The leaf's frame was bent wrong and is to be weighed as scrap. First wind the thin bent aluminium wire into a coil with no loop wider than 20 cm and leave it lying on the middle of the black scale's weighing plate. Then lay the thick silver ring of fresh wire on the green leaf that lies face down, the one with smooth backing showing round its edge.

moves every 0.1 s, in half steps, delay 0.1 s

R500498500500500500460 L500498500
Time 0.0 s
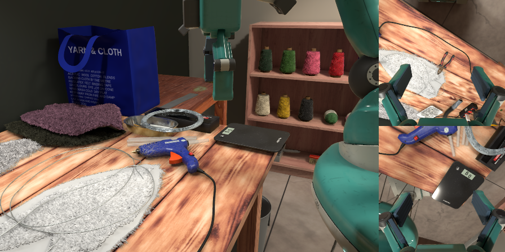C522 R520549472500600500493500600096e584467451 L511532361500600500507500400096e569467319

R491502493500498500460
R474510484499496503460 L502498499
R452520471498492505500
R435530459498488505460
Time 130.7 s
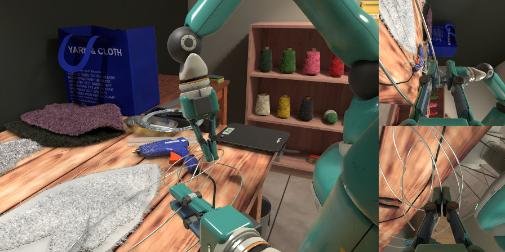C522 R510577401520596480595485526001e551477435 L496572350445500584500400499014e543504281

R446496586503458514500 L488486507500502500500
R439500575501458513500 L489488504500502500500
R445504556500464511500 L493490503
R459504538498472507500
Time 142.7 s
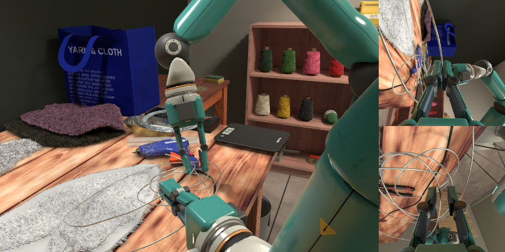C522 R503577386518592465598485512019e545481430 L492569352447500585500400499001e543502284

hold
hold
hold
hold
hold
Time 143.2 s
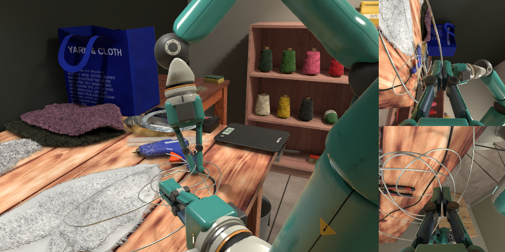C522 R503577386518592465598485512001e545481430 L492569352447500585500400499001e543502284

hold
hold
R503496501 L500498500500500500513
hold
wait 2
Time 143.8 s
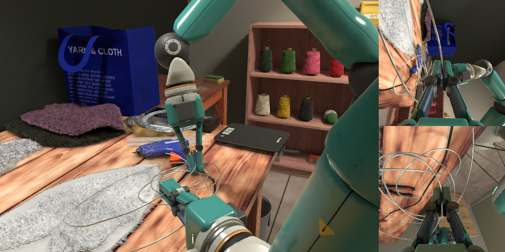C522 R503577386518592465598485512001e545481430 L492569352447500585500400499004e543502284

hold
hold
hold
hold
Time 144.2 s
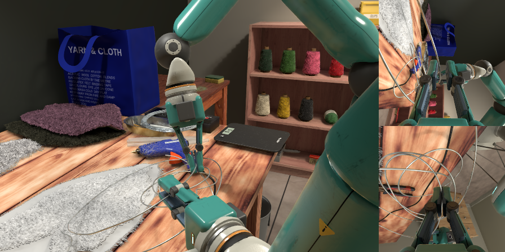C522 R503577386518592465598485512001e545481430 L492569352447500585500400499014e543502284

hold
R494500511499488503500 L502496499498500501500
R484502526500474504500
R472502537500460506500
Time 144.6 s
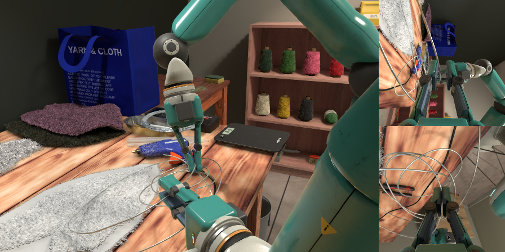C522 R502578388519592466597486518001e545481431 L492569351447500585500400500014e543502284

R461502543499448509500
R456502541501444513500
R453500533503444514500
R450498526504444516500
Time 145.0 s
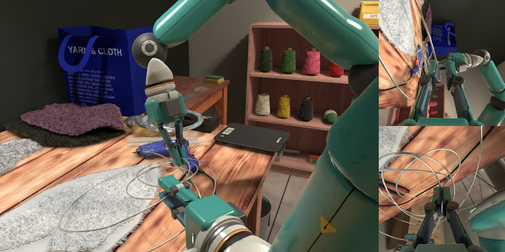C522 R493578397524594474584493553001e540487431 L492569352447500585500400500014e543502284

R449496522504444520500 L502496499
R447496519502444521500
R444496516502444521500
R439498509499444520500 L502496499
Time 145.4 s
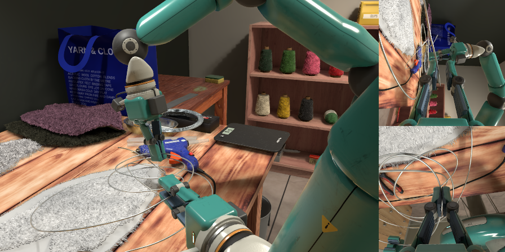C522 R482578401520597484559501581001e535493428 L492569352447500585500400500014e543502283

R437498503496446517500
R449500501495456510500
R464500497497468508500
R481498497498484505500
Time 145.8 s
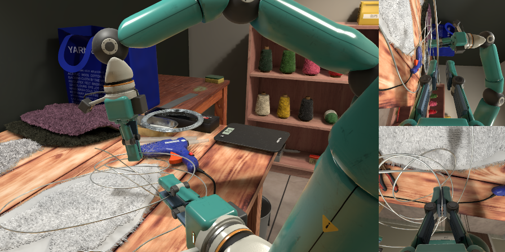C522 R468579402514598489521508597001e529501424 L492569351447500585500400500014e543501283

hold
hold
R503498501500500500500
hold
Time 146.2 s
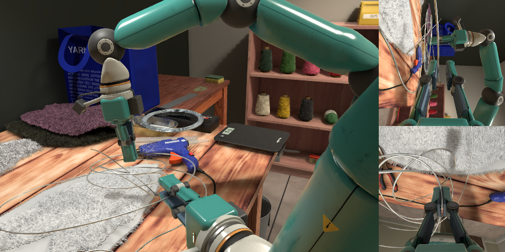C522 R467579402513598488516509598001e528503423 L493569351447500585500400500014e543501283

hold
hold
L501496502500500500486
hold
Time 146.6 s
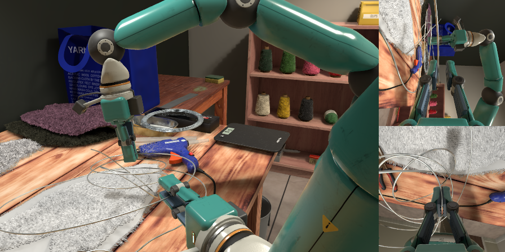C522 R467579402513598488516509598001e528503423 L492569351447500585500400500014e543501283

hold
hold
hold
hold
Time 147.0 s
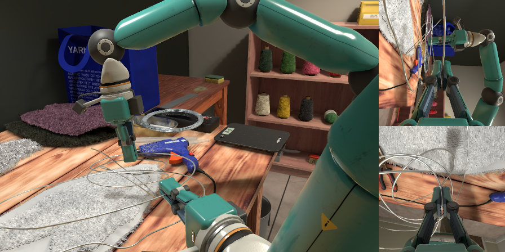C522 R467579402513598488516509598001e528503423 L492568352447500585500400500000e543501284

hold
hold
hold
R491496488499478503500 L502498499
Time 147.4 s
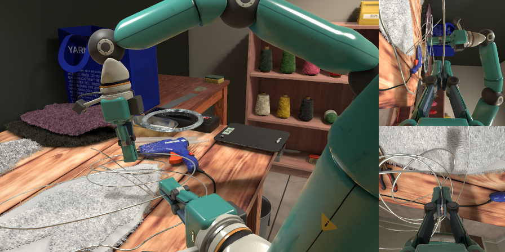C522 R467579402513598488516509598001e528503423 L492568352447500585500400500000e543501284

R480496476500454506500
R471498460501432508500
R467498449500414511500
R469498443501406513500
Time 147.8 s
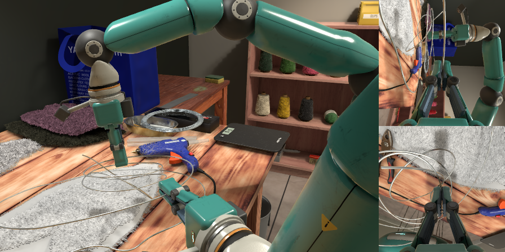C522 R462579395512599493477509597000e525508417 L492569352447500585500400500000e543501284

R475498441500404515500
R480498439497404514500
R486500441494402513500
R495500444493402509500
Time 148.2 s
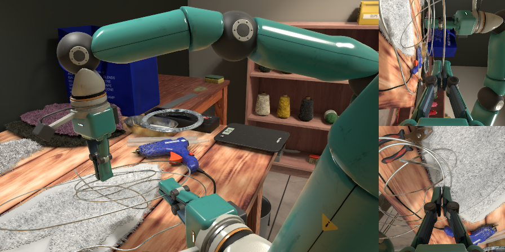C522 R457579382505600498418505557002e523517405 L492569352446500584500400500000e543501284

R505498447490402508500
R519496456487402505500
R532492466488402503500
R541490473489402500500
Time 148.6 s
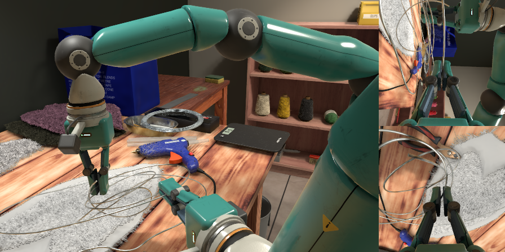C522 R459579372503600494401502488004e524516400 L492569352446500584500400500000e543501284

R545488478489402500500
R548488485489402500500
R548488490490404502500
R539490495491422504500
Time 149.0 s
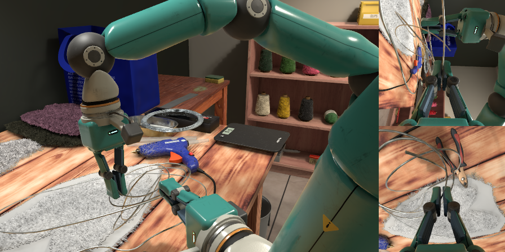C522 R468577367509599490434499425003e527507402 L492569352447500584500400500000e543501284

R529492497493444503500
R515494500494468502500
hold
hold
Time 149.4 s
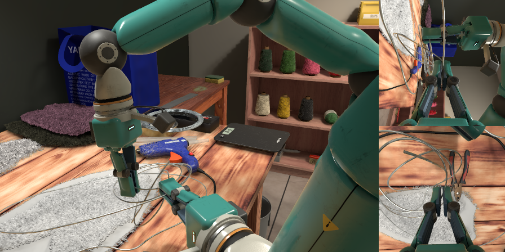C522 R473576367510599489463494407003e530500404 L492569352447500585500400500000e543501284

R502498499
R502498499
hold
hold
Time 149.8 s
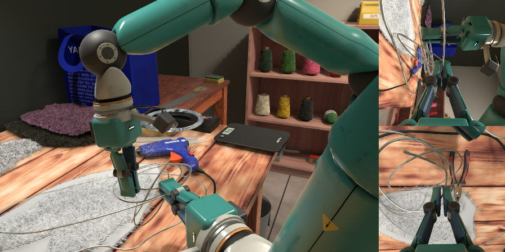C522 R473577367510599489463493407003e530500404 L492569352446500584500400500000e543501284

hold
R503498501501486502500
R501498502501482502500
R497498508504510499500
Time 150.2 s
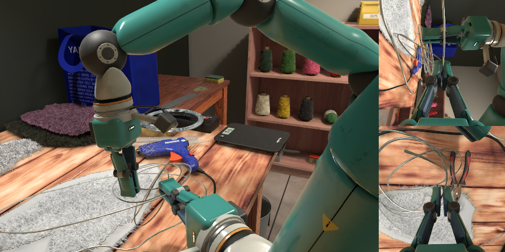C522 R473577367510599489466493406003e530501404 L492569352446500584500400500000e543501284

R492498518507546495500
R491498527507572495500
R491498532507584497500
R494498535508588499500
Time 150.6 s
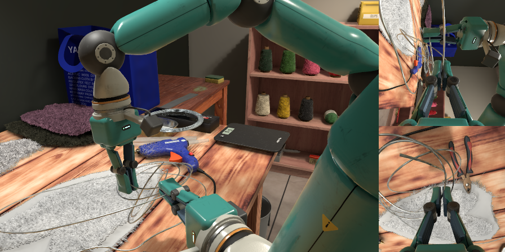C522 R471577371509599490433499426002e529501405 L492569352447500585500400500000e543501284

R495500536509588501500
R496498538509588501500
R500498539509586501500
R501498536508576499500
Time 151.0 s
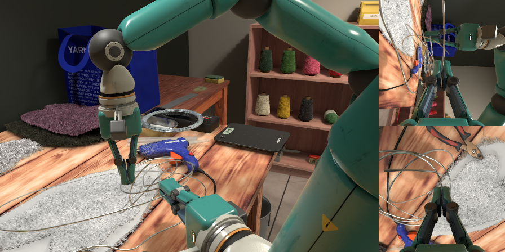C522 R470577379503600492401502484000e531497410 L492569352447500585500400500000e543501284

R503498529508564499500 L502496499
R503496518506538498500
R502496506502512499500
hold
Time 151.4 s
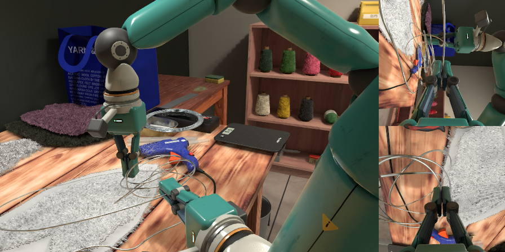C522 R470577385502600496403503523000e532495413 L492568352447500585500400500000e543501284

hold
hold
R502498499500500500516
hold
hold
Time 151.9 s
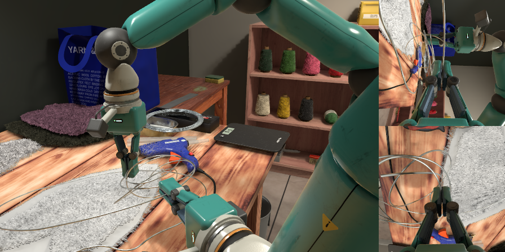C522 R470577384502600496403503523000e532495413 L492568352447500585500400500000e543501284

hold
hold
hold
hold
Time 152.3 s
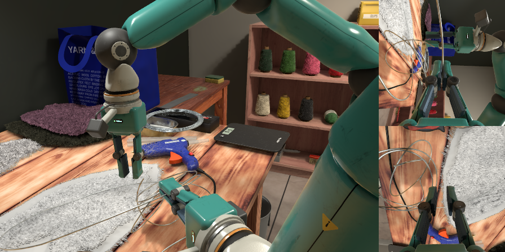C522 R470578384502600496403503523016e532495413 L492568352447500585500400500000e543501284

hold
hold
hold
hold
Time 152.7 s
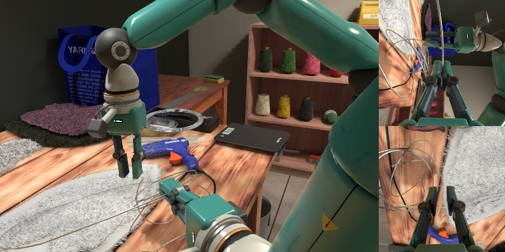C522 R470578384502600496403503523016e532495413 L492568352447500585500400500000e543501284

hold
hold
hold
hold
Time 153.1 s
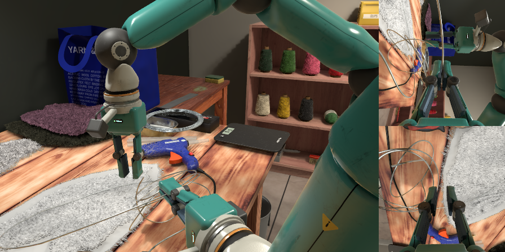C522 R470578384502600496403503523016e532495413 L492568352447500585500400500000e543501284

hold
hold
hold
hold
